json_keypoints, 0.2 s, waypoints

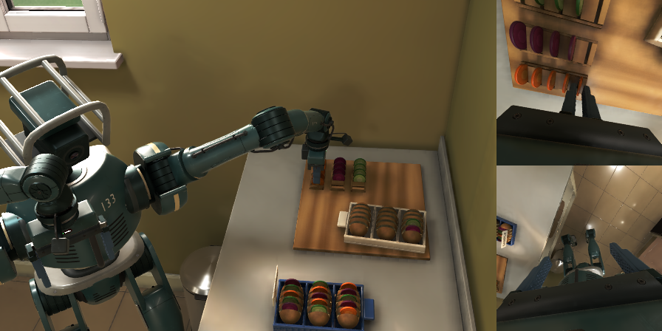R 348 -57 377, 0 0 -100, 0 -100 0, 110. L 69 681 50, -2 0 -100, 76 -65 -2, 12. Base. Camera 1137 -95 1136, -70 36 -62, 50 86 -7
{"right": {"points": [347.6, -57.4, 496.8, 347.6, 7.7, 376.8, 347.6, -122.3, 376.7]}, "left": {"points": [70.9, 680.2, 170.4, 80.7, 670.2, 50.1, 56.5, 691.0, 50.7]}, "base": [0.0, 0.0, 0.000]}

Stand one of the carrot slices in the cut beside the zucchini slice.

{"right": {"points": [347.5, -57.5, 496.8, 347.6, 7.7, 376.8, 347.5, -122.3, 376.7]}, "left": {"points": [71.0, 679.9, 168.2, 80.8, 670.0, 48.0, 56.5, 690.8, 48.5]}, "base": [-0.3, -0.1, 0.000]}
